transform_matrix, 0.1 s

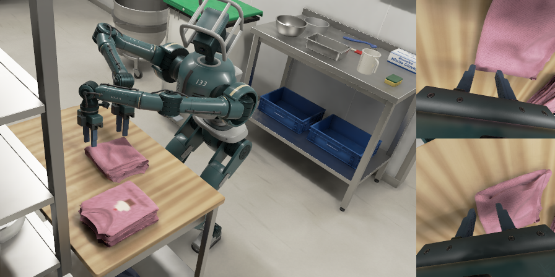R 419 -58 866, 16 20 -97, 12 97 22, 42. L 557 -69 861, 11 19 -98, -1 98 19, 42. Base. Camera 1242 1114 1892, -62 -53 -58, -72 68 14
right matrix: -0.979 0.122 0.162 0.419 0.153 0.969 0.196 -0.058 -0.133 0.216 -0.967 0.866; gripper: 0.042
left matrix: -0.994 -0.015 0.111 0.557 0.006 0.983 0.186 -0.069 -0.112 0.186 -0.976 0.861; gripper: 0.042
base: 0.000 0.000 0.000

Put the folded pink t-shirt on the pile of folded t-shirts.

right matrix: -0.979 0.122 0.161 0.421 0.153 0.969 0.195 -0.058 -0.133 0.216 -0.967 0.864
left matrix: -0.994 -0.014 0.111 0.557 0.006 0.983 0.185 -0.070 -0.112 0.184 -0.976 0.859
